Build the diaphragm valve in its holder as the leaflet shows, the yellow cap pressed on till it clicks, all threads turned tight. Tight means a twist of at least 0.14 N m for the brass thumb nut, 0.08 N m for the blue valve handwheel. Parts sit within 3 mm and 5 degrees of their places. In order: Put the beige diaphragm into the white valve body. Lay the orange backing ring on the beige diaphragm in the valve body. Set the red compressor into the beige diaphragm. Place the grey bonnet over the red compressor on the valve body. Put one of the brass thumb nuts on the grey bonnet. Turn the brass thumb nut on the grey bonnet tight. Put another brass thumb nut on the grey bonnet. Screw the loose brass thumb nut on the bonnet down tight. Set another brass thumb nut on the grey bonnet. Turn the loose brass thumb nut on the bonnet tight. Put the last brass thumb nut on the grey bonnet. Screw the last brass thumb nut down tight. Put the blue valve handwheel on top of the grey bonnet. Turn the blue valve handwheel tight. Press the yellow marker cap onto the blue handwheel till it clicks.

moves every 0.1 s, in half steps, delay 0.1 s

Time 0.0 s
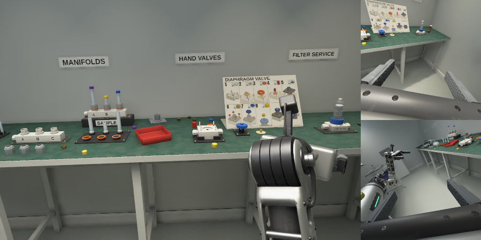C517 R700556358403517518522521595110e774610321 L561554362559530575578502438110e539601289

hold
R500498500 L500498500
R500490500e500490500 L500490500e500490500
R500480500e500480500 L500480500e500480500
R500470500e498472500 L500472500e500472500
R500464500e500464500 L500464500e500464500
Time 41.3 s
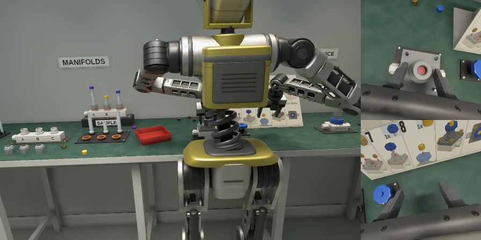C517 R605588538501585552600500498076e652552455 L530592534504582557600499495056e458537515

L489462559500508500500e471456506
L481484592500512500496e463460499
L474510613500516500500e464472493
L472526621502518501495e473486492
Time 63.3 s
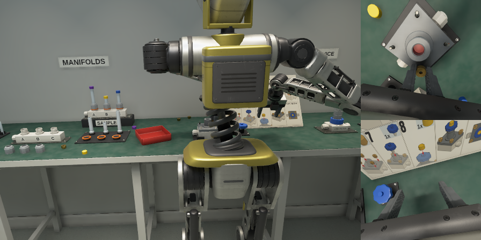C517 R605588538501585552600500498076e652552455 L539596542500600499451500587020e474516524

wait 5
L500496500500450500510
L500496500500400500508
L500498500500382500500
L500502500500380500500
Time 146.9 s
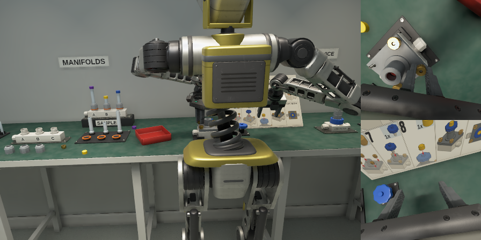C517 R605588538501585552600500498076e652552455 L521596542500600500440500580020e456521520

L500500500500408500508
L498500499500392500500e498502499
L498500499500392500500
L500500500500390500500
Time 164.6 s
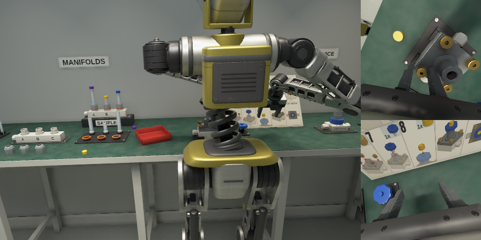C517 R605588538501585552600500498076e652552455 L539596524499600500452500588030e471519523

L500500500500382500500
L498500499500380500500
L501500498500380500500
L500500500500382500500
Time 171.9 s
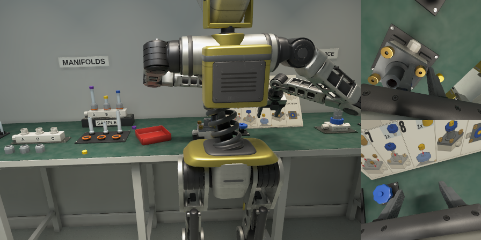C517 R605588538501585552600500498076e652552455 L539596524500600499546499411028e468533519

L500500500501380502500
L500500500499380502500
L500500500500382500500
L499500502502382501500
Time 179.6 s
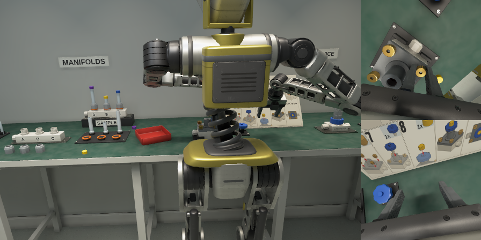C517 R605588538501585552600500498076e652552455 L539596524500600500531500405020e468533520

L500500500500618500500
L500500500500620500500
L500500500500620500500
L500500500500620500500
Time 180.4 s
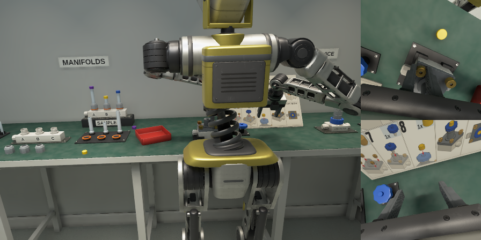C517 R605588538501585552600500498076e652552455 L539597524500600499402499479021e470524522

L500500500500620500500
L500500500500620500500
L500500500500620500500
L500500500500610500500
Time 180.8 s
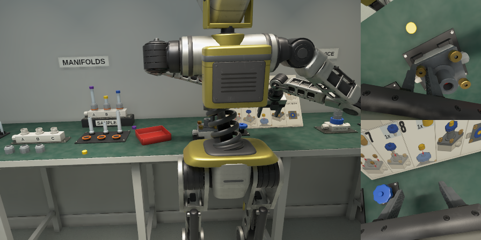C517 R605588538501585552600500498076e652552455 L539597524500600500431500572020e470520523

L500500500500568500500
L502500501500526500500
hold
hold
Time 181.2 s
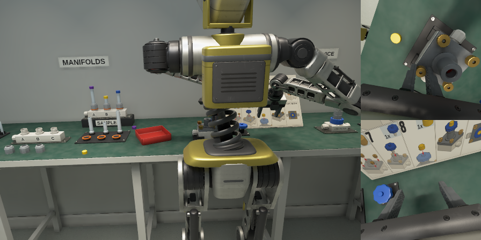C517 R605588538501585552600500498076e652552455 L539597524500600500466500594020e471518524

L500500500500448500510
L500500500500400500508
L500500500500382500500
L500500500500380500500
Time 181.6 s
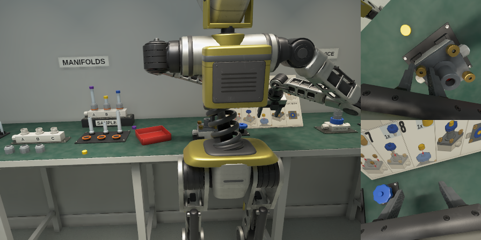C517 R605588538501585552600500498076e652552455 L539596524500600500435500576028e471520523

L500500500500380500500
L498500499500380500500
L500500500500380500500
L500500500500382500500
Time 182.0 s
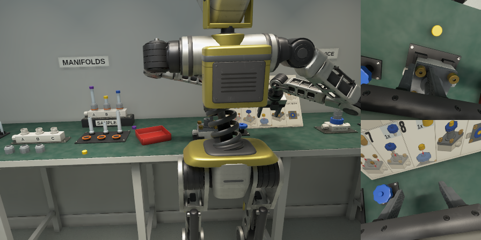C517 R605588538501585552600500498076e652552455 L539596524500600500401500485028e469523522

L499500502500382500500
L500502500500380500500
L500500500499380502500
L500500500499382502500e499514496
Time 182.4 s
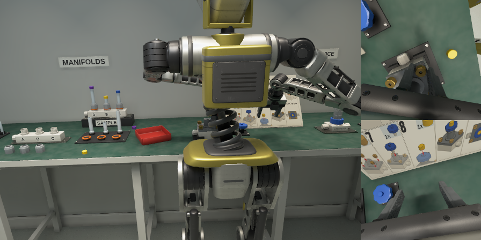C517 R605588538501585552600500498076e652552455 L539597524500600500450500413028e468528521

L500500500500382500500
L500500500500380500500
L500500500500380500500
L500500500501380502500
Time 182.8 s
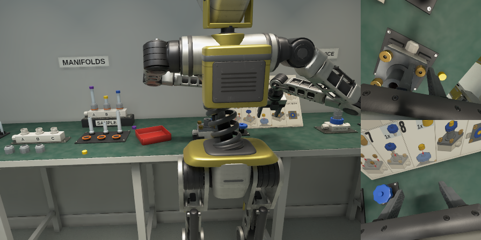C517 R605588538501585552600500498076e652552455 L539596524500600499525499403028e468532520

L500500500499382502500
L500500500500382500500
L500502500502380501500
L500500500502380501500
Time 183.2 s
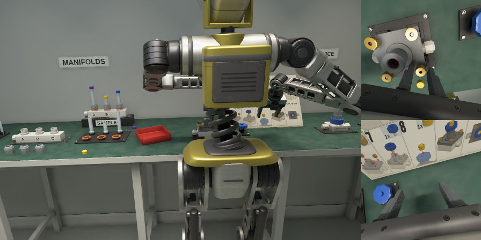C517 R605588538501585552600500498076e652552455 L539596524500600499595500470028e467537518

L500500500500382500500
L500500500500382500500
L500502500499380502500
L500500500499396502485
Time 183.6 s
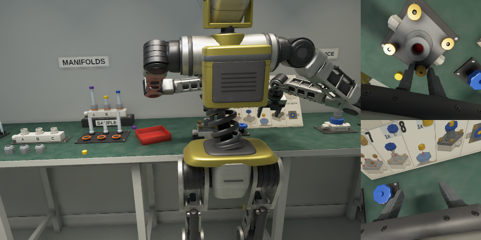C517 R605588538501585552600500498076e652552455 L539596524500600500583500556028e468543515

L500500500500480500500
L500500500500570500500
L500500500500612500500
L500500500501620498500
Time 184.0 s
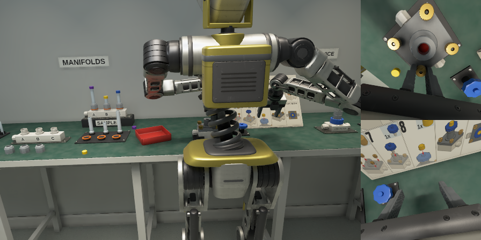C517 R605588538501585552600500498076e652552455 L539597524500600500586501552020e468545514

L500500500500620500504
L500500500500618500500
L500500500500618500500
L500500500500620500500
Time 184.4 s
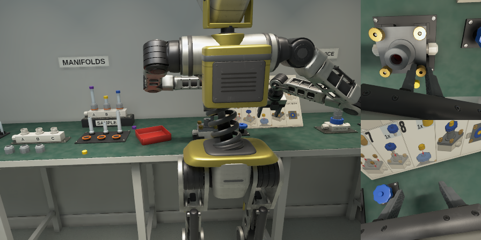C517 R605588538501585552600500498076e652552455 L539597524500600500594500466020e468538517

L500500500498620499500
L500500500498620499500
L500498500499620498500
L500498500499618498500
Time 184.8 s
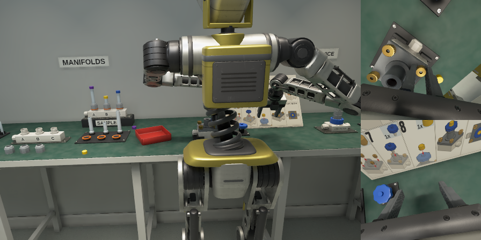C517 R605588538501585552600500498076e652552455 L539597524499600500531500405020e468533520

L501498498500618500500
L501498498500620500500
L501498498500620500500
L501498498498620499500
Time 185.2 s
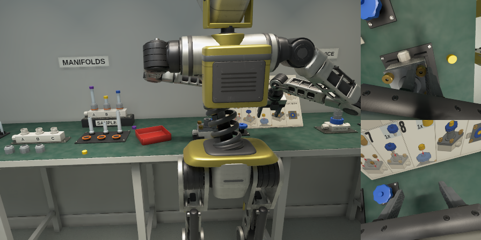C517 R605588538501585552600500498076e652552455 L539597524500600500445500416020e469528521

L501498498498620499500
L500498500500620500500
L500498500500618500500
L500498500498618499500
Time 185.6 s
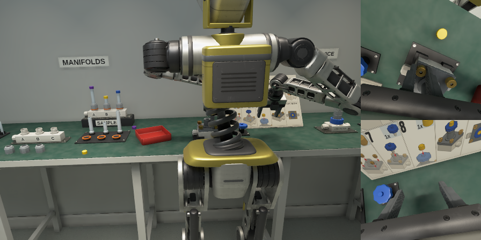C517 R605588538501585552600500498076e652552455 L539597524500600500400500491020e470524522

L500498500498620499500
L500498500501620498500
L500498500501620498500
L500498500500614500500
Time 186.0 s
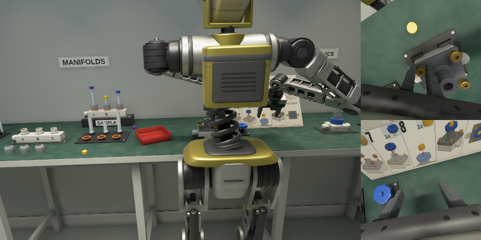C517 R605588538501585552600500498076e652552455 L539597524500600499430501571022e470520523

L499500502500572500500
L499500502500526500500
hold
hold
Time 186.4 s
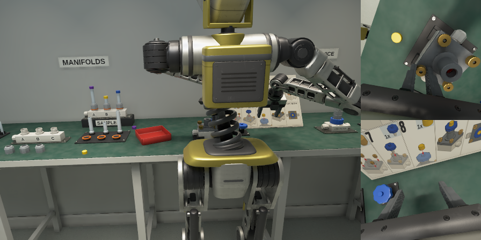C517 R605588538501585552600500498076e652552455 L539597524500600499466501594020e471518524

L498500501500454500510
L498500501500408500508
L498502499499392502500
L501500498499392502500
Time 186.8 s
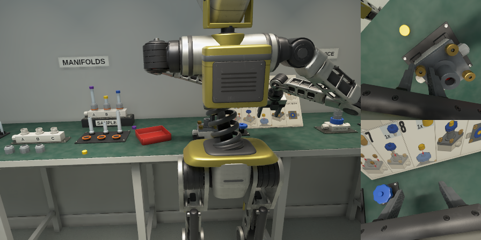C517 R605588538501585552600500498076e652552455 L539596525500600499429501571028e470519523

L500500500499392502500
L500502500500390500500
L500500500500390500500
L500500500500406500486
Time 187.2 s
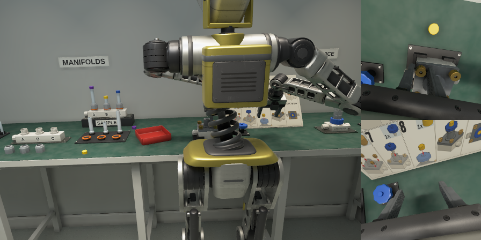C517 R605588538501585552600500498076e652552455 L539597524500600499400500496028e470523523

L500500500500482500500
L500500500500564500500
L500500500500602500500
L500500500501610498492
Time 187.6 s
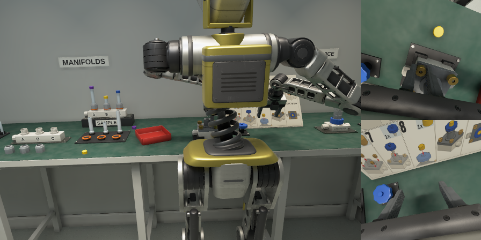C517 R605588538501585552600500498076e652552455 L539597524500600499400500501021e469523522

L500500500500610500500
L498500499500612500500
L498500499500612500500
L498500499500604500500
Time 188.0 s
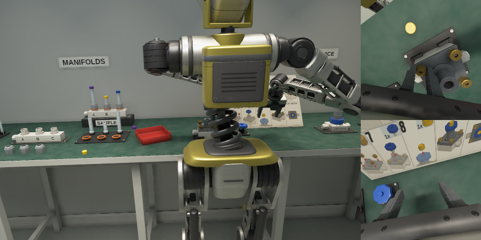C517 R605588538501585552600500498076e652552455 L539597524500600499432501574021e470520523

L499500502500566500500
hold
L499500502500504500504
hold
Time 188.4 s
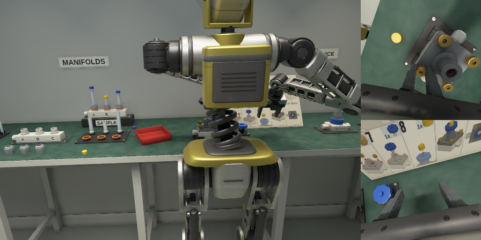C517 R605588538501585552600500498076e652552455 L539597524500600499466501594020e471518524

hold
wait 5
R491502502496478486500 L499500502500500500510
R480502502490452472500 L499500502500500500508
R472504504484430462500
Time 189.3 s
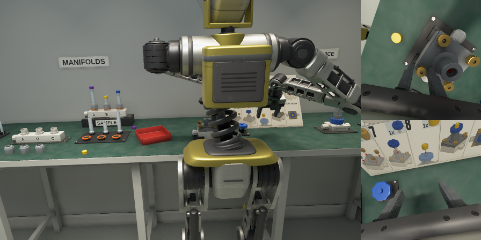C517 R604589538501587550599493510076e652552457 L539596524500600499466501594030e471518524

R467504505482416457500 L500498500500496500500
R465504506482408457500 L500490500500474500500
R463504506480404461500 L501478498500446500500
R463504504480402463500 L499468498500420500500
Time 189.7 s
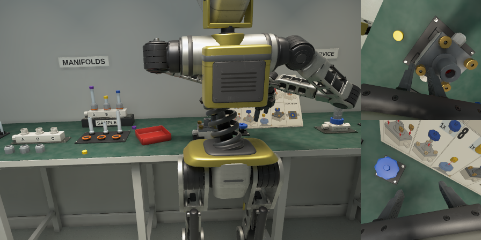C517 R598589539501592540574472561076e651550469 L539596525500600499458501591028e471518524

R463502504481402467500 L496460501502402501500
R463502504481400471500 L483462501503396503500e484480499
R463502504481398473500e474496553 L466468502503398503500e470478497
R463502504482398476500 L436480506507398504500
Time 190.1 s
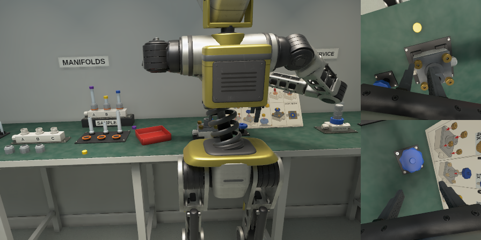C517 R589590540500597524495476597076e646548482 L537587524499600501407499536028e468515523

R463504506481398480500 L407488510511394505503
R463502506481398486500 L395490510515394507500
R465502504480398490500 L388490510515394505504
R468502503483406493500 L383490509518394503500
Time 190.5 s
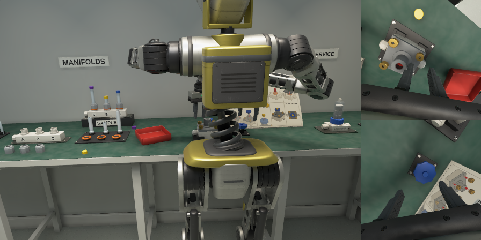C517 R581591541500599510426493567076e640546493 L517584527492599507409496459032e453512520

R472502504487420496500 L379492507520396502500
R480500502490444497500 L377494505521402500500
R489500501494466498500 L377496501521406498500
R496500501498484501500 L375498494521412498500
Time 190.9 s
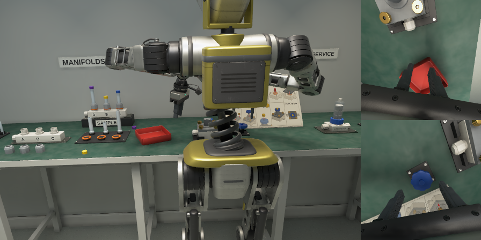C517 R576591542500600501402500521076e635543500 L490582528485598513463507407032e432511507

L376502490521416498503e422498404
R500500500500500500500 L377506484524418497500e431494396
L379508478525420495500
L381510473525424493500
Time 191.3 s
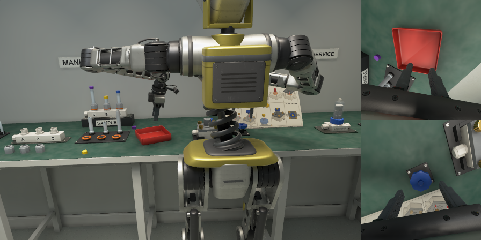C517 R575591542500600500401500516076e635543501 L463583526478596518526524406035e415511486

L382512469527424493500
L384516461528424492500
L386520455530424490500
L390522450533420489500
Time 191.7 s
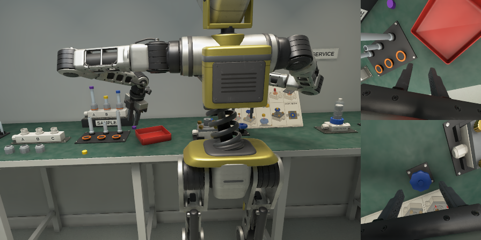C517 R575591542500600500401500516076e634543501 L437586518473593523573536442035e406511459

L393524447533418487500
Re500498500 L396526444538414486500e516490396
Re497506497 L399528440543410484500e523498402
L407528443546410480500e526504414
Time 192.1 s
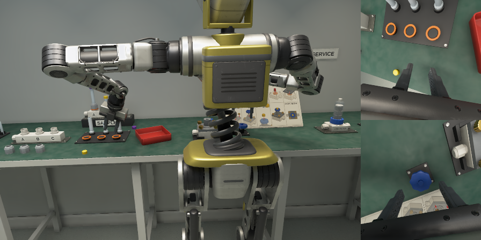C517 R575591542500600500401500516076e634543501 L413591507466589528594534508035e407508435

Re498508499 L414528445544414480503e529514425
L431522458539428482500e528524442
L450518470531444486500
L468512482521464492500
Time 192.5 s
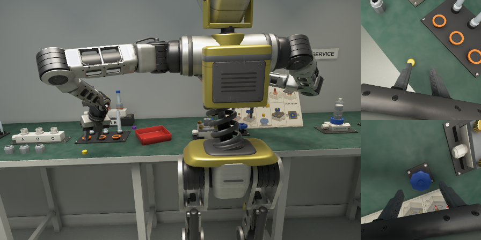C517 R575591542500600500401500516076e634544501 L396597496460585534574509567038e413511418

L482506490512480495500
L493502496505490497500
hold
hold
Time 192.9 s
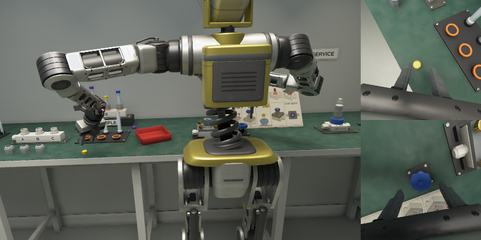C517 R575591542500600500401500516076e634543500 L393598494458584535564500577038e415514414

hold
R501516498500498500500
R501532498500496500500
R502540499500494500500
R500542500
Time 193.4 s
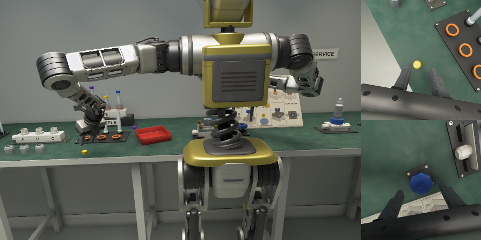C517 R575595541500600500401500515076e634544500 L393598494458584534564500577038e415514414

R501538498
R498530499
R500516500500502500500
R500506500500504500471
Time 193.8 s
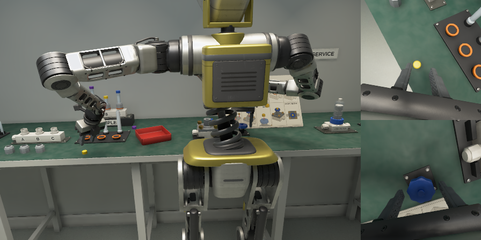C517 R575603541500600500401500513076e633547498 L393598494458584534564501577038e415514414

R500500500500506500500
R500500500500506500500
hold
hold
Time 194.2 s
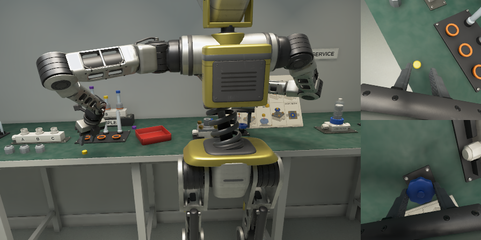C517 R575603541500600500402500517054e633547498 L393598494458584534564501577038e415514414

R500500500500500500493
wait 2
R500480500
R498456499500498500500
R492436500500494500500
R480426496500486500500
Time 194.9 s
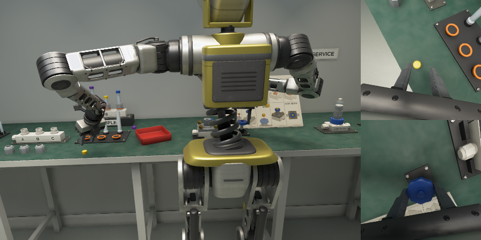C517 R575597541500600500401500516054e634546499 L393598494458584534564501577038e415514414

R455438491500464500500
R431458488501440498500
R419470486499430498500
R415472485498430499500e444476548
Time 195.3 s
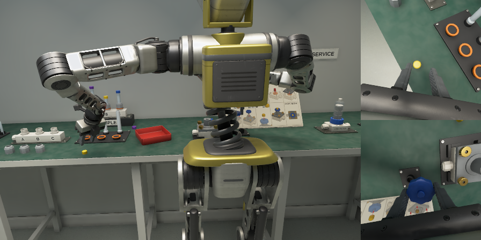C517 R564585539501600500401501483054e629541506 L393598494458584534564501577038e415514414

R415474485499430502500e443472545
R417474485499428502500e439464542
R417472484500430500500e436458539
R421474487500432500500e435452535
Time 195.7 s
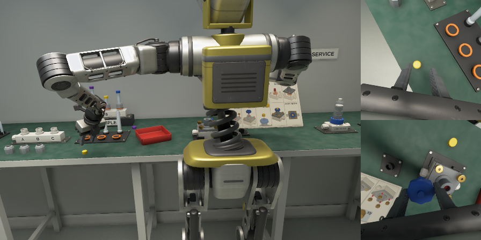C517 R545579536500600500424500435054e616535516 L393598494458584534564501577038e416515414

R433478488500444500500e444456527
R450484491499458502500e457470516
R469490493499472502500
R482494497500484500500
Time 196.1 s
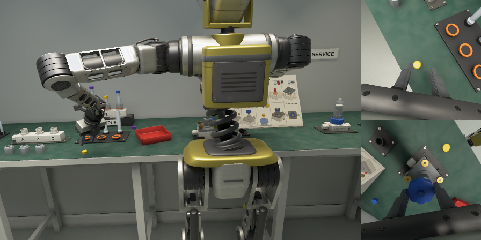C517 R532575534500600500455500411054e603527522 L393598494458584534564501577038e415514414

R492498500500494500500
hold
hold
hold
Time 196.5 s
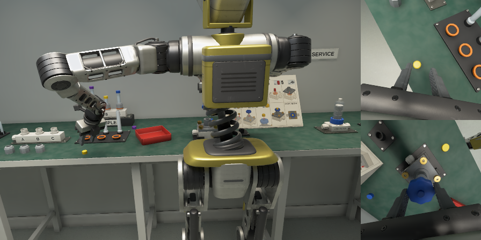C517 R530574534500600500459500409054e601526522 L393598494458584534564501577038e415514414

R501512498
R499526498
R499532498
R498528499
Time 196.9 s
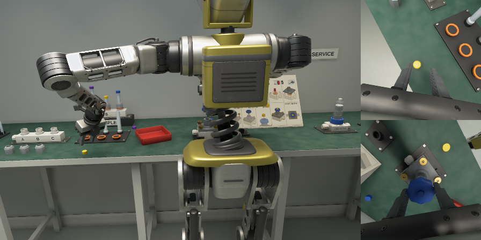C517 R530577533500600500459500409054e601527522 L393598494458584534564501577038e415514414

R500524500
R500520500
R502512501
hold
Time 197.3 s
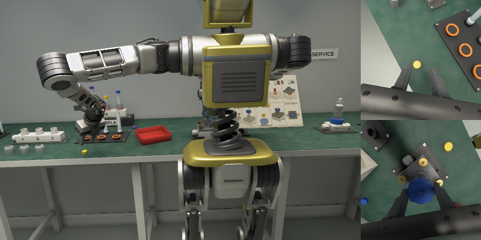C517 R530583533500600500459500409054e601530521 L393598494458584534564501577038e415514414

hold
R500502500500548500500
R500502500500596500500
R500502500502612501500e498524493
